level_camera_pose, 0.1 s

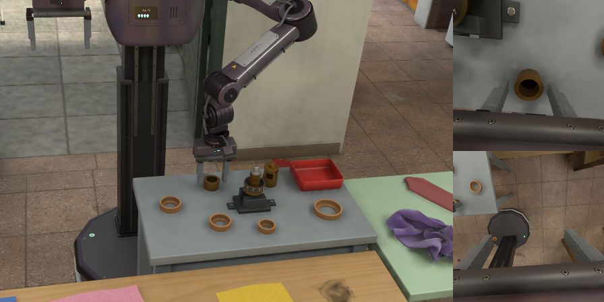R -330 655 1445, 0 100 0, -97 0 -26, 110. L 49 1066 1535, 0 100 0, -97 0 -25, 60. Base. Camera 1094, 4 53 84, 100 -8 0
R417664611500600500403500474110 L512766634500600500403500475060 B500500500

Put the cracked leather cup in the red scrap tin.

L513761634500600500403500475060
